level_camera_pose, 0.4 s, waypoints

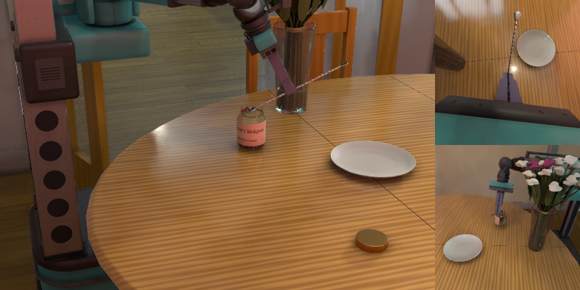R 174 530 1484, 46 89 3, 6 0 -100, 3. Camera 686, 0 42 91, 100 1 0
R544633621546589503506500400003

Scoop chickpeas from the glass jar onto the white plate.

R546635619532595501498502400000
